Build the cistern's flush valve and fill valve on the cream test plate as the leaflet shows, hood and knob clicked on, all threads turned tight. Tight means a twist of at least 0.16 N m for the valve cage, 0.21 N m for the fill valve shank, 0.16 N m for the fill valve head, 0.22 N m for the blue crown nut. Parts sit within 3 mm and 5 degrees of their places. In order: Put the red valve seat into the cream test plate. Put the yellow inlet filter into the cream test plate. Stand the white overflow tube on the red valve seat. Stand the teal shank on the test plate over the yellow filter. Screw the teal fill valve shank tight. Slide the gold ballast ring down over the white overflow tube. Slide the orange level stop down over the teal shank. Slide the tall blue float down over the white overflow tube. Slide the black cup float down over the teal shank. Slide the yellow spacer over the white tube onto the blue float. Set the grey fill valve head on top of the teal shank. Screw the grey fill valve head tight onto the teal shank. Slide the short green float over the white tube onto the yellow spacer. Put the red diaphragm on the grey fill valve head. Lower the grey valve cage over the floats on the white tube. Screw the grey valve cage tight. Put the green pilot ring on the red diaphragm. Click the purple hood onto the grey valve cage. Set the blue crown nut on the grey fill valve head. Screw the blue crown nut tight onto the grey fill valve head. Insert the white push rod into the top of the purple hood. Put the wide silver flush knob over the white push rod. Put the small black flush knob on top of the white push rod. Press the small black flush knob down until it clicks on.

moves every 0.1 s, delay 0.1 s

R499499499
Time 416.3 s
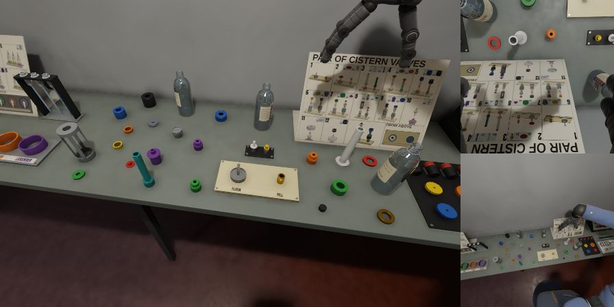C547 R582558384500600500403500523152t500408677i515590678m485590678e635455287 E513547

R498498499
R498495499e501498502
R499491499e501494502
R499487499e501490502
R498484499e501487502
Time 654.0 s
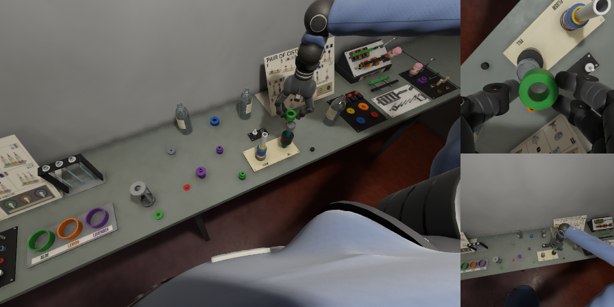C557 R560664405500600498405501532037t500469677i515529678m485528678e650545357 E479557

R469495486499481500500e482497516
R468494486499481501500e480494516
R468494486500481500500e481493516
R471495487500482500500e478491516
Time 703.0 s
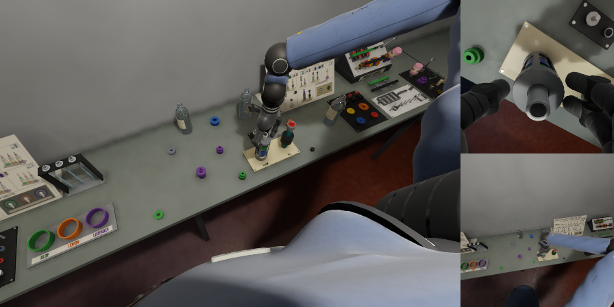C557 R536684389500600500552500586063t500457677i515542678m485542678e625540376 E479557

R500499498500496500500
hold
hold
Rt500505500i500495500m500495500
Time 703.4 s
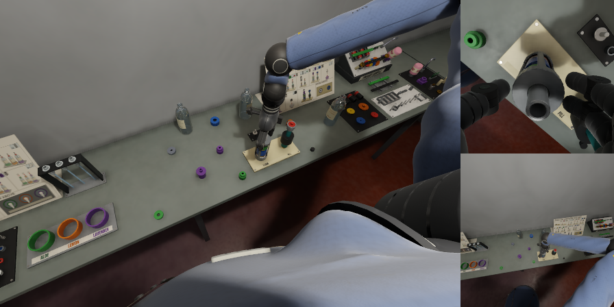C557 R536684388500600500538500592063t500457677i515542678m485542678e625539376 E479557

hold
Rt500505500m500495500
Rt500505500i500495500m500495500
Rt500505500i500495500m500495500
Rt500499500i500495500m500501500
Rt500503499i500498499m500498499
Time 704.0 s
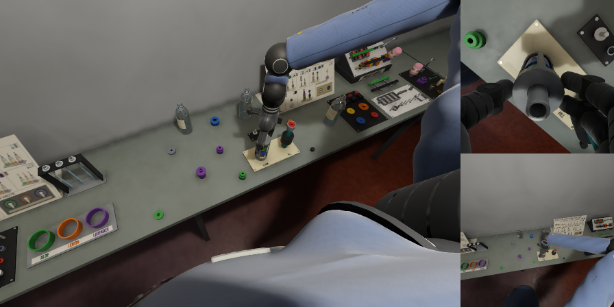C557 R536684388500600500538500592050t500463676i515535678m485536678e625539376 E479557

Rt500509498i500495499m500493499
Rt500515496i500491498m500489498
Rt500515496i500490498
R499498499500511500500i500490498m500489498
R499498499500530500500e501505499
R499498499500543500500
R499498499500547500500i500490498
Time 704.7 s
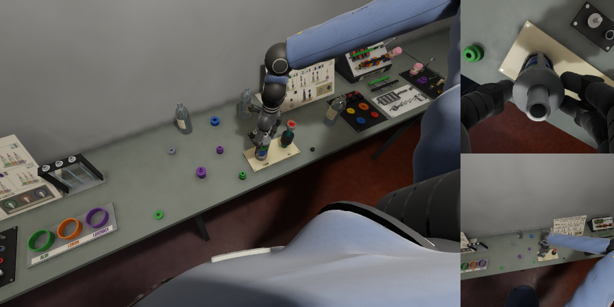C557 R536684388500600500564500577049t500464676i515535678m485536678e626540375 E479557

R500498499500547500500e503507498
R500498499500548500500
R499498498500548500500
R499498498500548500500e505508497
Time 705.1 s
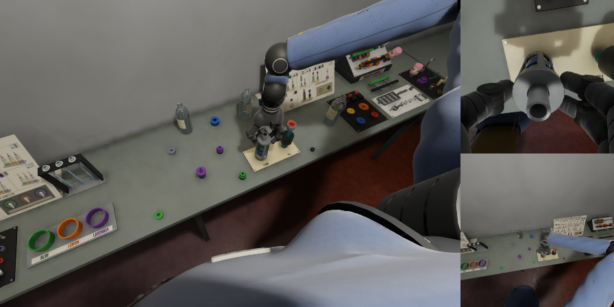C557 R536684388500600500599500516049t500463676i515535678m485535678e627543375 E479557

R500498498500548500500
R499498498500548500500e503506498
R499498498500547500500
R499498498500547500500
